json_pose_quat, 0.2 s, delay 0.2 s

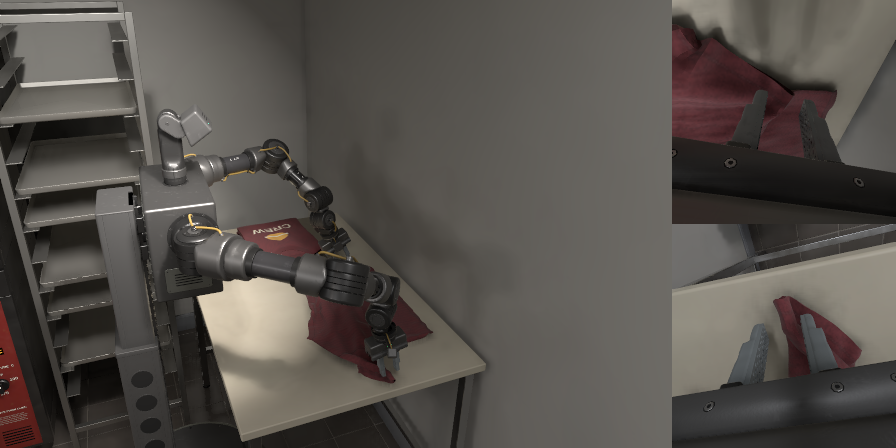R 554 -369 39, 17 1 -99, -98 -5 -17, 33. L 645 243 56, 42 1 -91, 91 3 42, 33. Base. Camera -16 -1478 1079, 31 85 -43, 94 -34 1
{"right": {"position": [0.554, -0.369, 0.039], "rotation": [0.063, -0.721, 0.688, -0.059], "gripper": 0.033}, "left": {"position": [0.645, 0.243, 0.056], "rotation": [0.149, 0.678, 0.703, 0.154], "gripper": 0.033}, "base": [0.000, 0.000, 0.000]}

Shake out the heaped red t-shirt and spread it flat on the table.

{"right": {"position": [0.546, -0.367, 0.079], "rotation": [0.044, -0.739, 0.671, -0.044], "gripper": 0.041}, "left": {"position": [0.627, 0.250, 0.095], "rotation": [0.123, 0.690, 0.703, 0.124], "gripper": 0.041}}
